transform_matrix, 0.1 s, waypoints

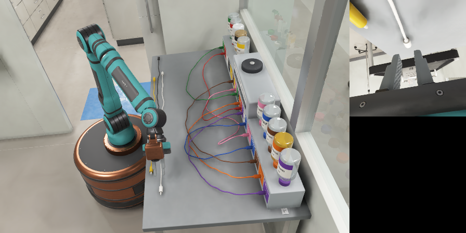R 472 -585 57, 11 -72 -68, 99 15 0, 22. Camera 733 -1285 1031, -16 72 -68, 99 12 -11
matrix: -0.098 0.989 0.110 0.472 0.674 0.148 -0.724 -0.585 -0.732 0.003 -0.681 0.057; gripper: 0.022

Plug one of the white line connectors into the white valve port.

matrix: -0.106 0.988 0.109 0.474 0.677 0.152 -0.721 -0.601 -0.729 -0.002 -0.685 0.046
